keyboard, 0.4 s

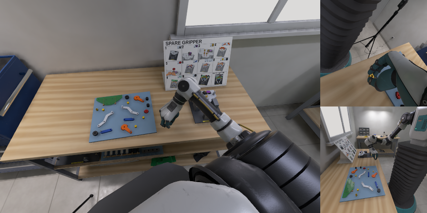R 46 624 349, -5 100 -5, -76 -7 -64, 4, tips 15 36 124, 23 54 125, 6 56 125, -10 42 56, -22 42 51. Base. Head -31 53. Camera 1494, 0 80 59, 100 0 0

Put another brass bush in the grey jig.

> x4 thumb -1 0 0 ring 0 1 -1 B 0 0 -9.3
